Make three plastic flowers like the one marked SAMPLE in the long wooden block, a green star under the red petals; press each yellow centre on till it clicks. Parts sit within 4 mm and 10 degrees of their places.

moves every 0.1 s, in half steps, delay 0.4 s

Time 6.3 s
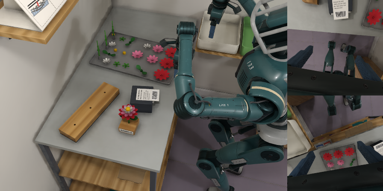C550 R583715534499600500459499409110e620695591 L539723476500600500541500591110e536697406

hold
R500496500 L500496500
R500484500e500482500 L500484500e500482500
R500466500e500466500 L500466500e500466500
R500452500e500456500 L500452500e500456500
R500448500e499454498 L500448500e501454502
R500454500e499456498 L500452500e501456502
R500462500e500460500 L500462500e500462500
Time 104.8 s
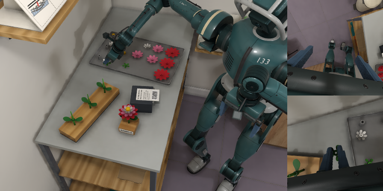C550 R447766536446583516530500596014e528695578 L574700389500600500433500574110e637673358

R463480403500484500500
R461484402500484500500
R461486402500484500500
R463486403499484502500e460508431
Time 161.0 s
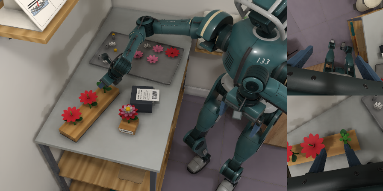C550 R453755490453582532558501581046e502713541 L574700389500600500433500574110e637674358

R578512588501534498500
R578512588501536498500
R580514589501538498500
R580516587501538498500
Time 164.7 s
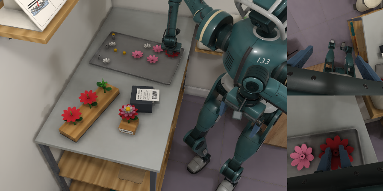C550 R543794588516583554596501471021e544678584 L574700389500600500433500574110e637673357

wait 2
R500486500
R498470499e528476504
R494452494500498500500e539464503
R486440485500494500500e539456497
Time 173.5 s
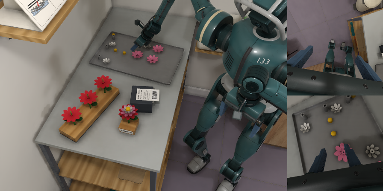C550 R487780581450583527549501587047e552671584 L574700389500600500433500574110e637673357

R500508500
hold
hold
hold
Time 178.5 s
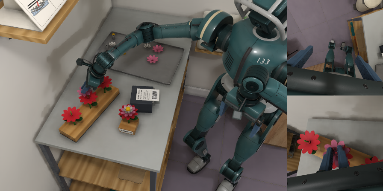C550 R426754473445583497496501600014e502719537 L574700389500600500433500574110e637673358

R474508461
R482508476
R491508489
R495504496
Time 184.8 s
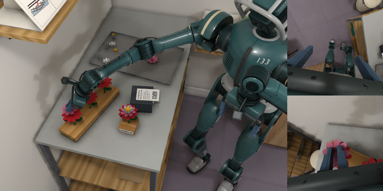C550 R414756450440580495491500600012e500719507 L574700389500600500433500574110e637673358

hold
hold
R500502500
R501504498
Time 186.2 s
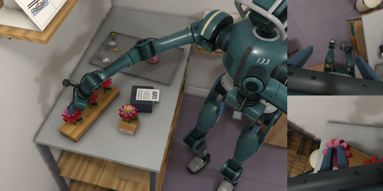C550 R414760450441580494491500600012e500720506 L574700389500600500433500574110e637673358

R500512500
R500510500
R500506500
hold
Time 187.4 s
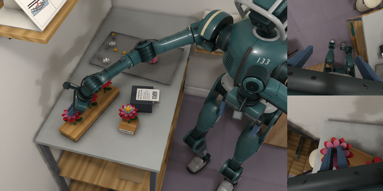C550 R414764450442581494491501600012e500721505 L574700389500600500433500574110e637673358

R500484500
R503470505
R520468525
R541476550501502498525
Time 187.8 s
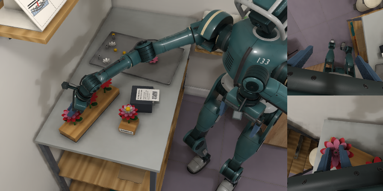C550 R414763450444582494491501600021e500720504 L574700389500600500433500574110e637673358

R558484572501504498500
R565490582500506500500
R567496587500508500500
R569500588501510498500
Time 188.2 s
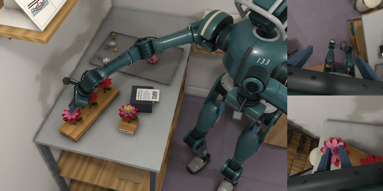C550 R417758453443582494491501600021e500720508 L574700388500600500433500574110e637673358

R570502586501510498500
R570502586501512498500
R569502588501512498500
R569504588499512498500
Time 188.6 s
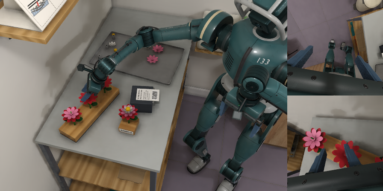C550 R432756473443582498497501600046e503721538 L574700389500600500433500574110e637673358

R567506587499512498500
R569506590501514498500
R569508588501514498500
R569510588501514498500
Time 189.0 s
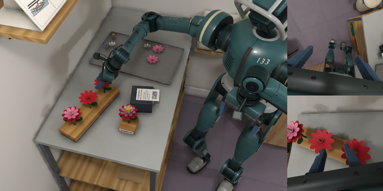C550 R445756490443582502504501600046e509715554 L574700389500600500433500574110e637673358

R569510588501514498500e560404543
R569510588501514498500
R569512588500514500500
R567514587500514500500
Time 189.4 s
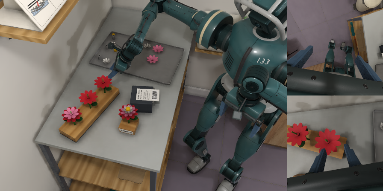C550 R459757508444582507514501599046e519698570 L574700389500600500433500574110e637673358

R567516587501512498500
R567518587501512498500e562446510
R568522585500512500500e558458509
R567524583500512500500e556468509
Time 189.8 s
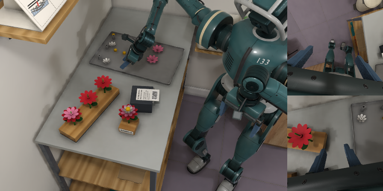C550 R474760527444582513523501597046e532678577 L574700389500600500433500574110e637674358

R567528583501512498500e553476510
R565532581501510498500e551488511
R563540580500508500500
R562546577500508500500
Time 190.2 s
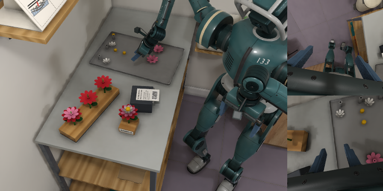C550 R488764545446582517532501595046e545665579 L574700389500600500433500574110e637673358

R554552564501506498500
R541554550501504498500
R526552533
R515542519
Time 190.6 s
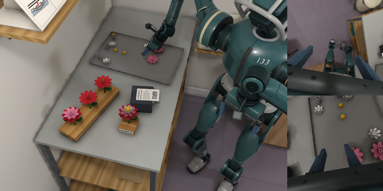C550 R503773564447582521539501592046e559664583 L574700389500600500433500574110e637674358

R508530509
R503518503
R500508500
hold
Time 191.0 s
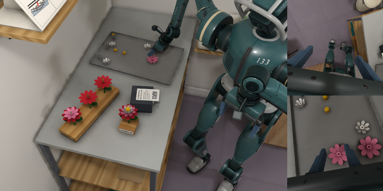C550 R509783572448583522540501591046e561669586 L574700389500600500433500574110e637674358

R500500500500502500500
hold
hold
R501514498500500500474e496516505
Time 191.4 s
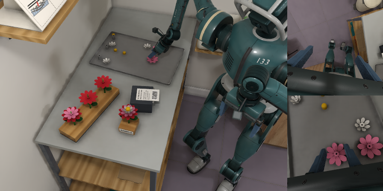C550 R510786573448583522540501591046e559673587 L574700389500600500433500574110e637674358

R501530496e486532506
R499534496e483530507
R499526498e486524504
R500516500
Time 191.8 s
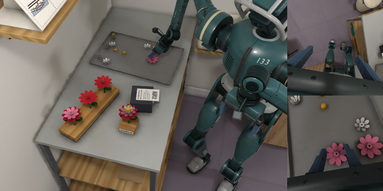C550 R510786573448582523541501591045e559673587 L574700389500600500433500574110e637674358

R502510501
hold
hold
R500500500500500500480
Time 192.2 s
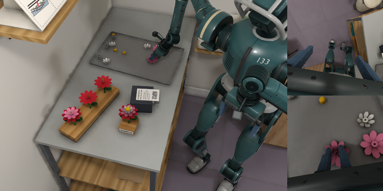C550 R510793572448582523541501591020e556680588 L574700389500600500433500574110e637673358

hold
hold
hold
hold
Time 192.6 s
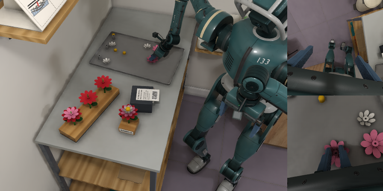C550 R510793572448582523541501591019e555680588 L574700389500600500433500574110e637673358

hold
R499486498
R499470498
R495454494
R488440486
R470432468e505450483
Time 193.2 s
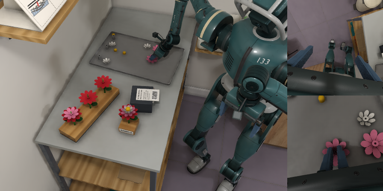C550 R510793572448582523541501591012e555680588 L574700389500600500433500574110e637673358

R456430451500502500500e491458481
R446434438500504500500e475470480
R442446430e463488483
R437456424500502500500e455508489
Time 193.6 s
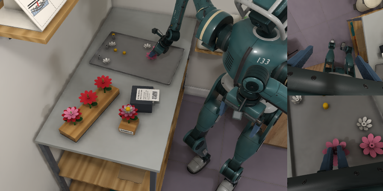C550 R509784570448583523541501591012e558672586 L574700389500600500433500574110e637673358

R435460424499504502500e450524493
R433466423499504502500e442538493
R432470421500504500500e437550493
R432474421500504500500
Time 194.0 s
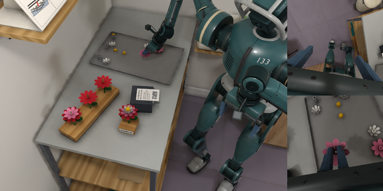C550 R498771558449583524543500590012e554665582 L574700389500600500433500574110e637673358

R433476419499504502500
R433480419499504502500
R433482419500504500500
R433484419502504501500
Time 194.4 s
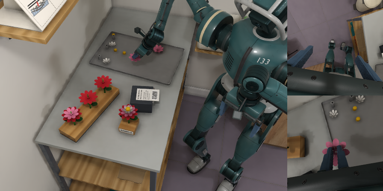C550 R485763541450583525546500589012e542673581 L574700389500600500433500574110e637673358

R433486419501504502500
R431488418499504502500
R431490418499504502500
R433492419e447560413
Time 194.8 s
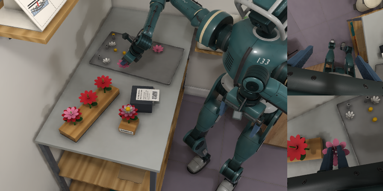C550 R470758524451583527549501587012e526689575 L574700389499600500433500574110e637673358

R433494419501502502500
R431494418501502502500
R433498419499502502500
R437500426499502502500
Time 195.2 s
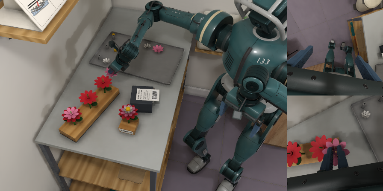C550 R456755507452583528552501586012e512708561 L574700389500600500433500574110e637673358

R446502438
R456504451
R467506465
R479508479
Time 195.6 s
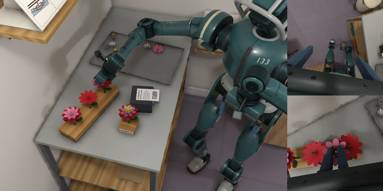C550 R442754489453583530553500585012e503717539 L574700389500600500433500574110e637673358

R489508488
R495506496499500502500
hold
hold
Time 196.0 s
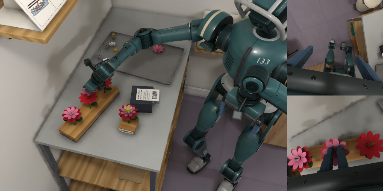C550 R432755478453583530554500584012e500719524 L574700389500600500433500574110e637673358

hold
hold
R498502499
R498506501
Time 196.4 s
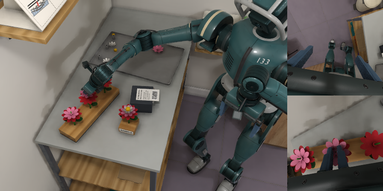C550 R431756476452583530554501584012e499719522 L574700389500600500433500574110e637673358

R498508499
R500508500
R500510500
R500510500
R500510500
R500512500
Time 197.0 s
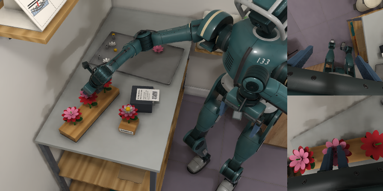C550 R431757477452583530554501584012e500719522 L574700389500600500433500574110e637673358

R500512500
R500512500
R500512500
R500512500
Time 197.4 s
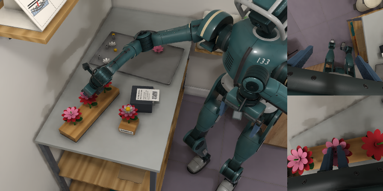C550 R431759476452583530554501584012e500720522 L574700389500600500433500574110e637673358

R500510500
R500508500
hold
hold
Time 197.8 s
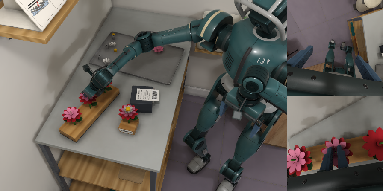C550 R431762476452583530554501584012e500721522 L574700389500600500433500574110e637673358

hold
R500500500500500500514
R500500500500500500509
hold
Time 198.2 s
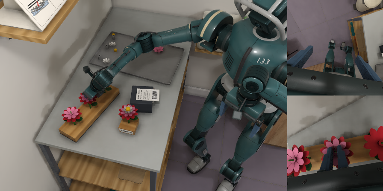C550 R431764476452583530554501584012e500722522 L574700389500600500433500574110e637673358

hold
R500490500
R500474500
R509460513
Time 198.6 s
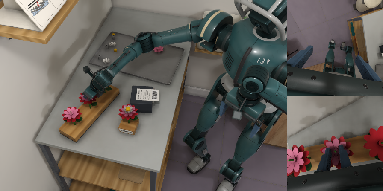C550 R431764476452583530554501584021e500722522 L574700389500600500433500574110e637673358

R526456533500502500500
R541462556500506500525
R555474573500510500500
R564482584501512498500
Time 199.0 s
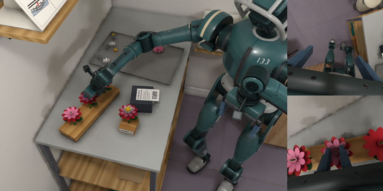C550 R431761476452583530554501584021e500721522 L574700389500600500433500574110e637673358

R567490587501514498500
R567494589501516498500
R567496589501516498500
R567498589501518498500
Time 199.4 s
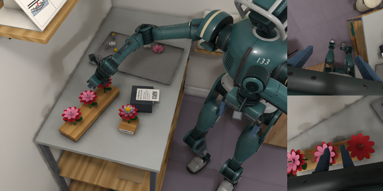C550 R439753487453582531557501582032e502718535 L574700389500600500433500574110e637673358

R567500589500520500500
R567502589500520500500
R569504590501522498500
R569506590501522498500
